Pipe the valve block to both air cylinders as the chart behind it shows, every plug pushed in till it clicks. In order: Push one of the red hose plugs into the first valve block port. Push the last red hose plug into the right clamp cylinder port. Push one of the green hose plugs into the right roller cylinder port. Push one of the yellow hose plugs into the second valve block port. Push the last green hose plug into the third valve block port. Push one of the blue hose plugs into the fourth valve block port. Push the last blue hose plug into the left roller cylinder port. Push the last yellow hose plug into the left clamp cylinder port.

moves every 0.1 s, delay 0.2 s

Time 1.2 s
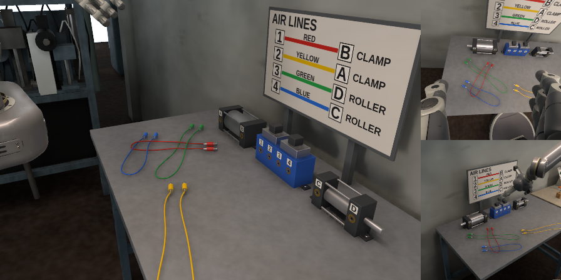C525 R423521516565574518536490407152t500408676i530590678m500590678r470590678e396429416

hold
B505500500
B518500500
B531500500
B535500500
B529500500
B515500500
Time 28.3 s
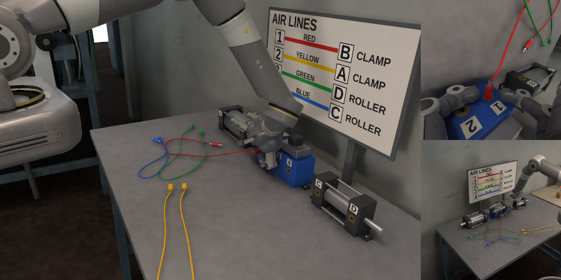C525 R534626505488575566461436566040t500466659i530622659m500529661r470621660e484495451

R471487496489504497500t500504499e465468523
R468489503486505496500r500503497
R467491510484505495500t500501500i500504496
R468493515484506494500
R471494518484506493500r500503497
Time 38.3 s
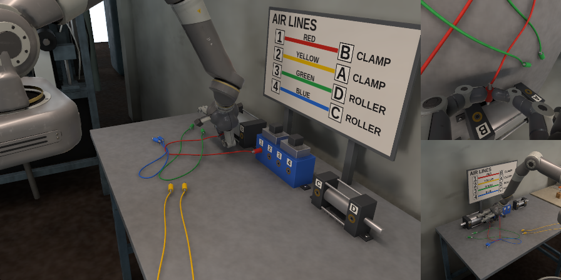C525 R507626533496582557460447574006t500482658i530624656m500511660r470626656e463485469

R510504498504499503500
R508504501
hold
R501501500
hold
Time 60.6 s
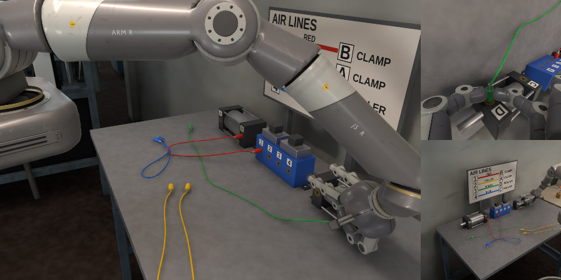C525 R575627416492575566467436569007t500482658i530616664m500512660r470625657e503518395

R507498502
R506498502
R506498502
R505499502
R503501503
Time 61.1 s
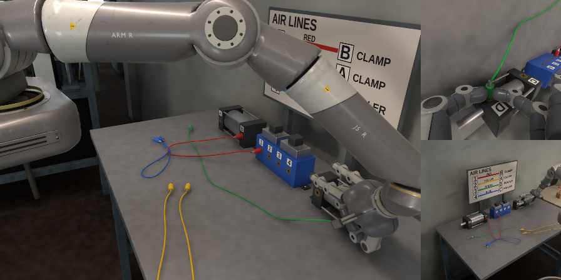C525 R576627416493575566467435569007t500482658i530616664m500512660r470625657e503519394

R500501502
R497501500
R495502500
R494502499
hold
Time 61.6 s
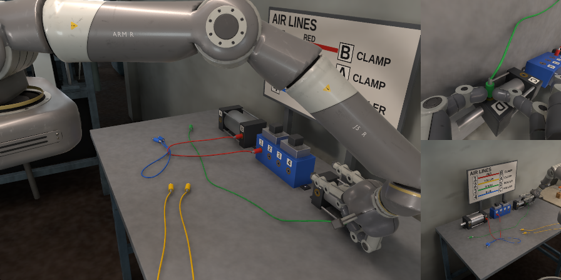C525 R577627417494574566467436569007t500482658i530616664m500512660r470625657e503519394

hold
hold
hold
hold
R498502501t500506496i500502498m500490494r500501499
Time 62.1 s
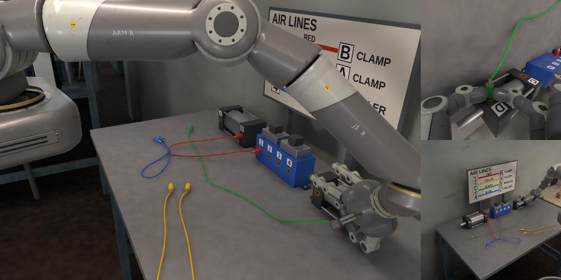C525 R576627416494574566467436569007t500482658i530616664m500512660r470625657e503518395

R500502502t500501500i500501500m500499500r500499500
Rt500498500m500501500r500500501
Rt500497500m500503500r500501500
R498502502t500495500i500500501m500504500
R497502501t500494500i500502499m500509500
R496503500i500505496m500507500
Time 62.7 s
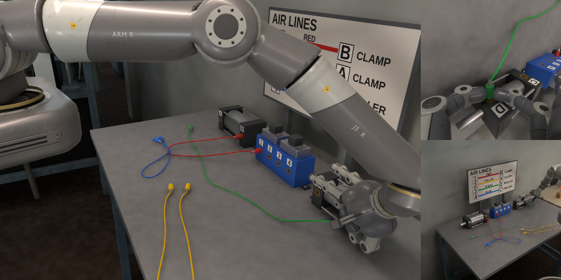C525 R576628417493574566467435569010t500480658i530616664m500514660r470624657e503519395

R495503500499499500500t500499500i500506494m500504500
R496503501t500501500i500506495
R497502501500500500500i500504496
hold
Ri500500499
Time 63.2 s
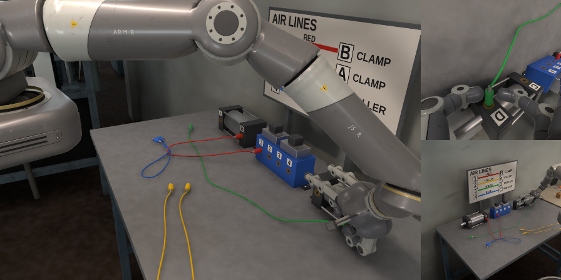C525 R574629417493575566467436569021t500476658i530623658m500521660r470625656e503518396

hold
Ri500503497
Rt500504500i500505495m500495500
Rt500505500
Rm500495500
Rt500499500m500495500
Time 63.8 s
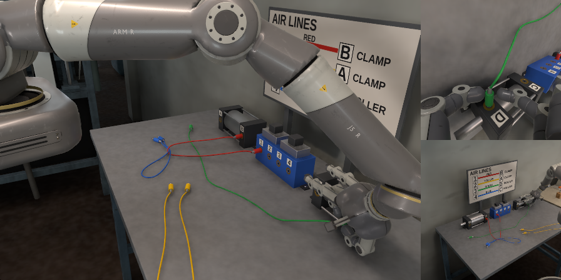C525 R574629417493575566467436569017t500478658i530619662m500519660r470625656e503518396

Rm500498500
Rt500503498i500504496m500493496r500497503
Rt500509495i500501499m500487492r500493506
Rt500513493i500497502m500482488r500493506
Ri500495504m500483490r500492506
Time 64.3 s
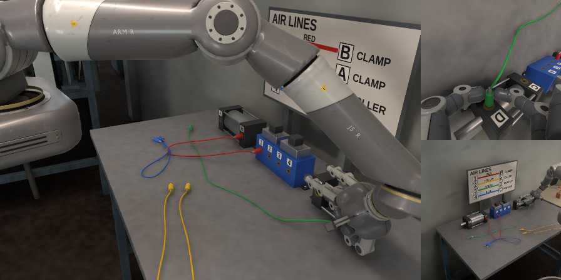C525 R574629417493575566467436569011t500480658i530618663m500514660r470624658e503518396

Rt500512494i500495504m500482490r500492506
Ri500497502r500492506
Rr500492505
Ri500498501r500492505
Ri500504497r500508494
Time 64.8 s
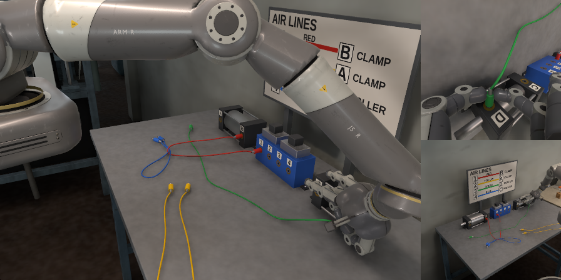C525 R574629417493575566467436569008t500482657i530610669m500513659r470612667e503518396

Ri500508494r500511492
Ri500509493r500511492
Ri500509493r500510492
Ri500509492
Ri500509492r500506495
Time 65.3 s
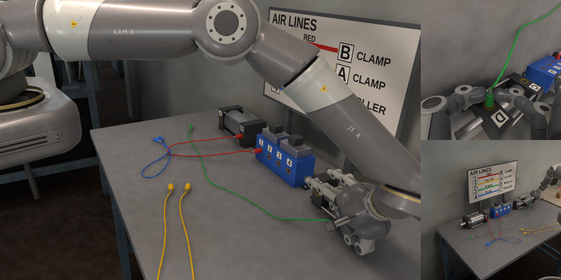C525 R574629417493575566467436569008t500482657i530616664m500513659r470618662e503518396

hold
hold
hold
hold
R500499499
R501499499
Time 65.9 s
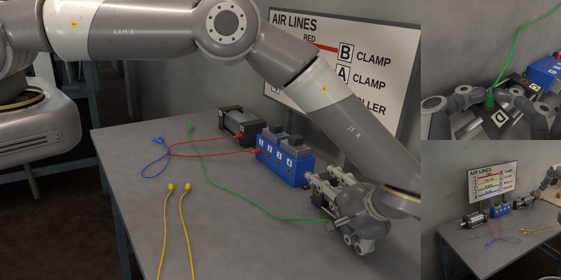C525 R574629417493575566467436569008t500482657i530626655m500513659r470626656e503518396

R502499500
R504499501
R505499502
R506498503
R508498503
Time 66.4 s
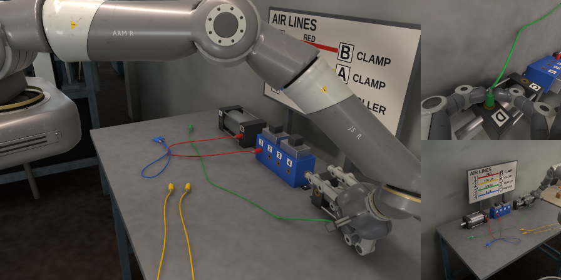C525 R574629417493575566467436569008t500482657i530626655m500513659r470626656e503519395

R508498503
R508498503
R507498503
R503498502
R500498500
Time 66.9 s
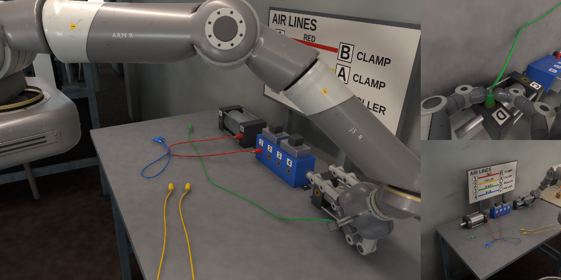C525 R575629417493575566467436569008t500482657i530626655m500514659r470626656e504520395

R499499499
R499499499
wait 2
R500499500t500506497m500490495
R502499501t500500499m500499500
Rt500498500m500501500
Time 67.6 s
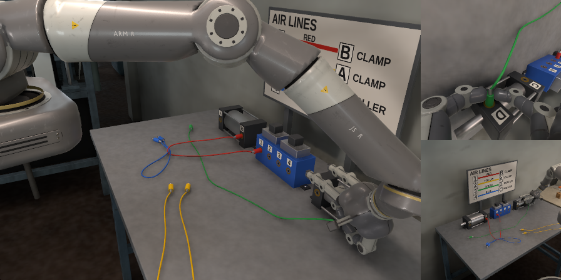C525 R575629418493575566467436569008t500482657i530626655m500513659r470626656e504519396

R503499501t500497500m500502500
R502500501t500497500m500503500
R499500500t500493500m500509499
R496497496t500493500i500499501m500511499r500499500
R493493493m500508500r500499501
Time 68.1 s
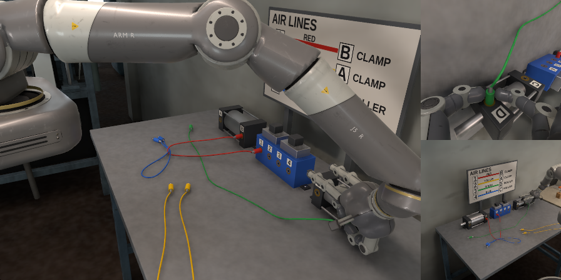C525 R575629418493575566467436569015t500478657i530626655m500517660r470626656e504520395

R486489492500498499500m500503501
R479485497499496497500t500499501i500499501
R471486510497492494500
R465489523496487492500
R460492532495483489500
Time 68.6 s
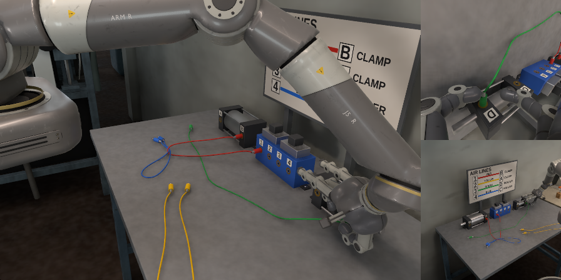C525 R568624415493576565462438568030t500472658i530625656m500526660r470625657e503510397

R458494534494480488500
R459496532494478488500
R461497531494477488500
R462498528494477489500
R462498527495477490500
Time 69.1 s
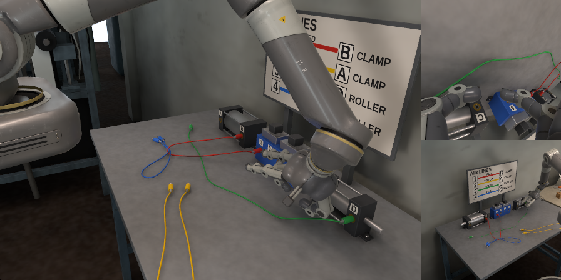C525 R546620432491583555427457554030t500472658i530625657m500525660r470625657e496489418

R462499526495477490500
R462500525495477490500
R461500524495477491500
R460500524495476492500
R458500524495476493500
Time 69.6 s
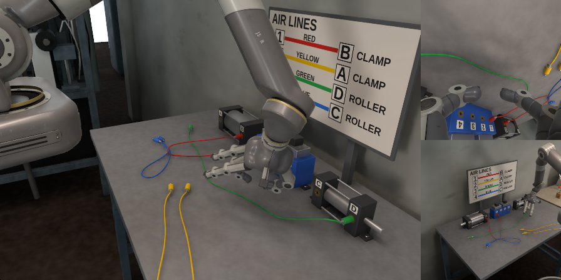C525 R525620446488590541404478519030t500472658i530625657m500525660r470625657e484477436

R456502523495476494500
R453503522495476494500
R450503522496477495500
R452505519497480497500e472493523
R457507515497484498500
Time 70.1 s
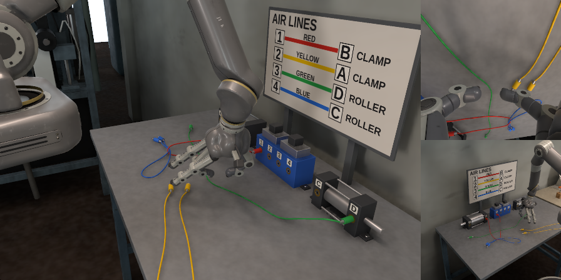C525 R500621458485595527404492474030t500472658i530625657m500525660r470625657e468469451

R466510509498491499500
R474511504
R484511501
R493510501500500500500
R498506500
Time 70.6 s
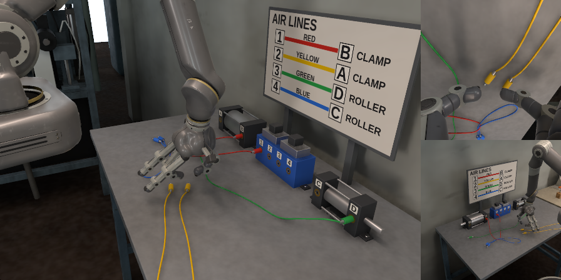C525 R480626464483596520410494456030t500472658i530625657m500525660r470625657e458467460

R500502500
hold
hold
R501500500500514500500t500501500m500499500
R501500500500527500500t500503499i500497502m500496499r500497502
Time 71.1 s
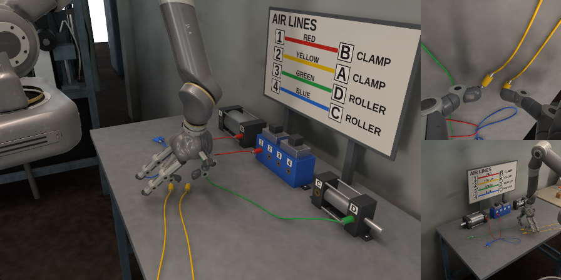C525 R479628464483596520410494456030t500472658i530625657m500525660r470625657e459469461

R500500500500530500500t500501500i500500501m500499500r500500499
R500500501500528500500t500501500r500501499
R500501501500525500500i500502499
R500502500500524500500
R500502501501522500500
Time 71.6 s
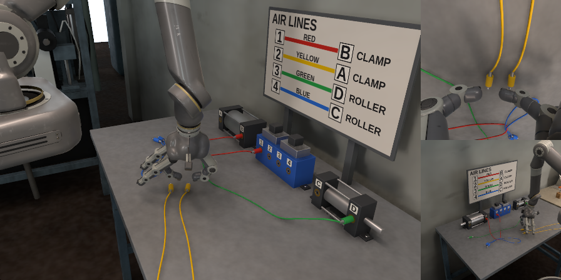C525 R480628464494597525400493502027t500473658i530624657m500524660r470624657e461466457

R500501500500519500500
R500502501500516500500
R499502501500515500500
R499503500500513499500
R500503500500511499500
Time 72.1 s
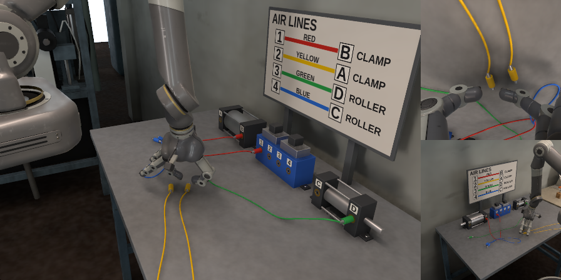C525 R480630465504596526408493539027t500474658i530625657m500524660r470625657e460466457

R500503501500508500500
R500503501500506500500
R500504500500504500500
R500504500500503500500
R500507500
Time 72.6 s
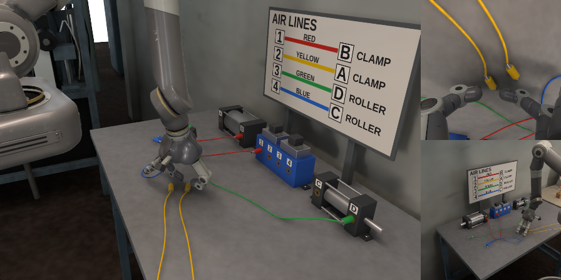C525 R480631465509596525416494554027t500474658i530625657m500524660r470625657e459468460

R500510500
R500511500
R500509500
R500506499
R500503500
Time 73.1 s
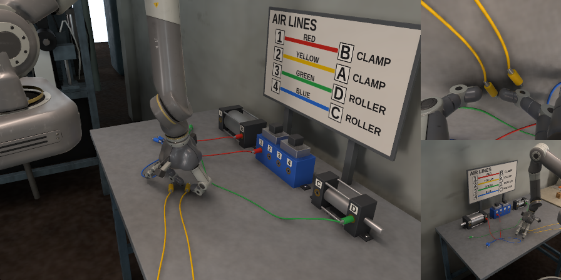C525 R480636465509596525417493556027t500474658i530625657m500524660r470625657e460472463

R500502500
hold
hold
R500500500t500505500m500495500
hold
Rm500495500
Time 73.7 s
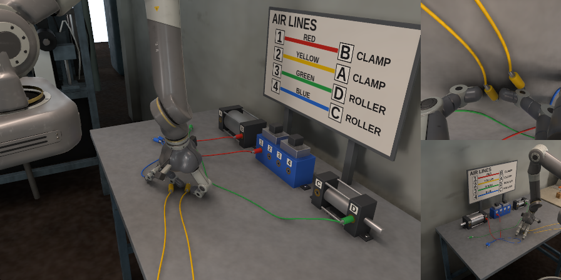C525 R480637465509596525417494556027t500474658i530625657m500524660r470625657e460474464

Rt500503500m500495500
Rt500503500m500495500
Rt500503500m500495500
Rt500499500m500498500
Rt500503498i500498501m500494496r500497503
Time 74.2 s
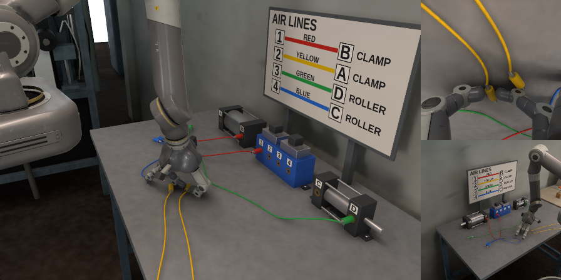C525 R480637465509596525417494556014t500479658i530625657m500517660r470625657e460474464

Rt500507495i500495504m500487492r500493506
Rt500511493i500493506m500482489r500493506
Rt500510495i500492506m500486492r500492506
Rt500512495i500492506m500484492r500492506
Ri500492506r500492506
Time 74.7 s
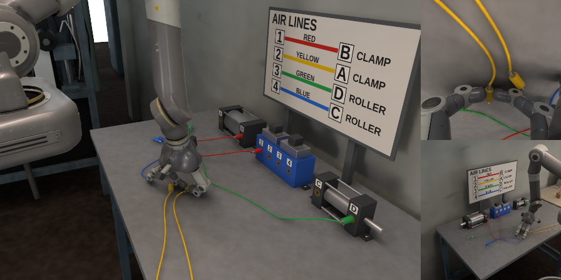C525 R480637465509596525417494556008t500481657i530619661m500512658r470619662e460474464

Rt500512494i500492505m500483491r500492505
Ri500492505m500482490r500492505
Ri500492505r500492505
Ri500492505r500492505
Ri500492505r500492504
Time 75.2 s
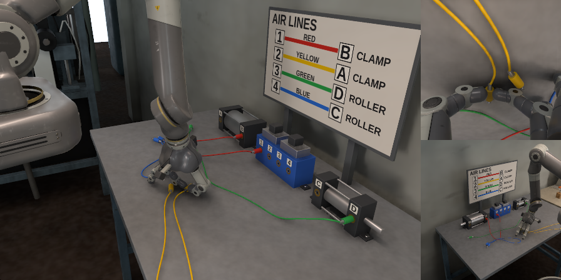C525 R480637465509596525417493556007t500482657i530613666m500513659r470607670e461474463

Ri500509493r500510494
Ri500511492r500512493
Ri500511492r500512493
Ri500510491r500510492
Ri500504496r500508493
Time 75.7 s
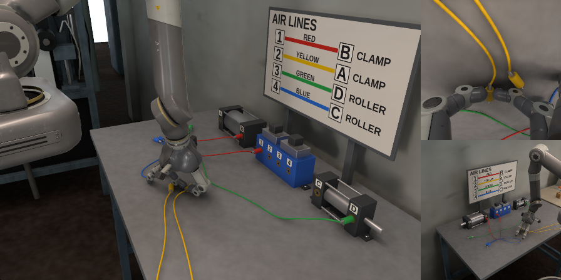C525 R480637465509596525417493556007t500482658i530622660m500513660r470611668e461474463

Ri500504496r500508493
Ri500504496r500509493
Rr500506496
hold
hold
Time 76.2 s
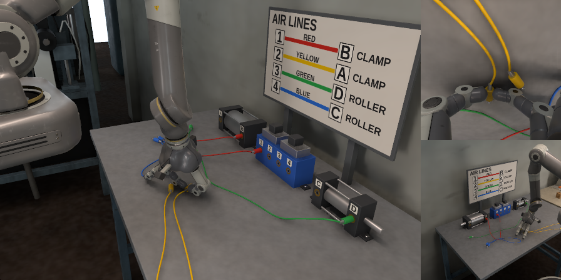C525 R480637465509596525417493556007t500482658i530627654m500513660r470624658e460474464

R501495500
R503489501501501500500
R510484505503503501500
R517482508505505503500
R527484512508508505500
